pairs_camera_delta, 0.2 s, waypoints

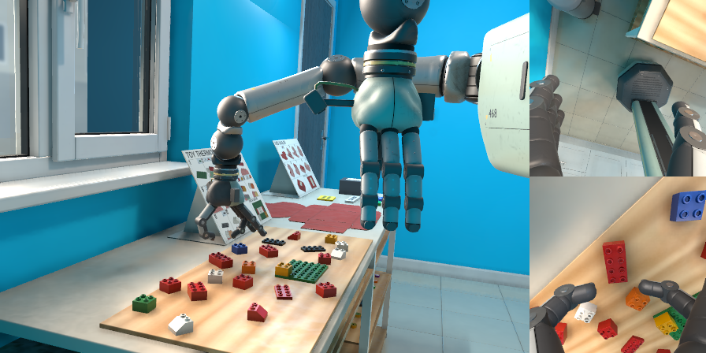R -102 152 1175, -5 99 12, 83 -3 56, 44, tips 0 -32 128, 23 103 129, 0 30 131, -23 102 129. L 136 32 573, -5 99 12, 6 -12 99, 126, tips 0 76 145, 23 -74 147, 0 -74 147, -23 -74 147. Base. Camera 373, 5 -99 -12

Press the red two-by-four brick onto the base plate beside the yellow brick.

R: position x=-7 y=+10 z=-1 rotation rx=+0.3 ry=-1.4 rz=+0.3 grip=-1 thumb thumb_x=+0 thumb_y=+0 thumb_z=+0 index index_x=+0 index_y=-1 index_z=+1 middle middle_x=+0 middle_y=+1 middle_z=-1 ring ring_x=+0 ring_y=+0 ring_z=+0 | L: position x=+0 y=+0 z=+0 | base forward=+0 left=+0 turn_left=+0.0
